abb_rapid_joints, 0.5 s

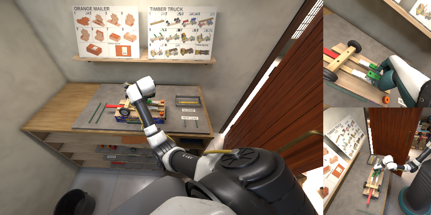R joints 32 -3 93 -19 -91 33, 572 -255 182, 6 10 -99, 81 -59 -1, 6, tips 16 32 124, 16 60 125, 7 45 63, -10 43 56, -22 42 51. Torso joints 445. Base. Head -33 46. Camera 60 -46 689, 59 -37 -72, -54 -84 0
MoveAbsJ [32.0,-2.9,93.2,-18.8,-91.2,32.7], vmax, fine, tool0;
g_MoveTo 5.7;
Set_thumb [15.7,31.7,124.3];
Set_index [15.9,59.8,125.3];
Set_middle [6.7,45.0,63.1];
Set_ring [-10.3,42.6,56.1];
Set_little [-22.1,42.1,50.8];
Set_torso [445.0];
Set_base [0.0,0.0,0.0];
Set_head [-32.5,45.9];

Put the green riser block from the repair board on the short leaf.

MoveAbsJ [30.8,-2.9,92.4,-18.8,-89.4,33.3], vmax, fine, tool0;
g_MoveTo 0.0;
Set_thumb [17.0,42.8,121.2];
Set_index [17.4,49.7,122.0];
Set_middle [6.7,45.0,63.0];
Set_ring [-10.7,42.1,56.0];
Set_little [-21.6,41.7,50.9];
Set_base [0.0,0.2,0.0];
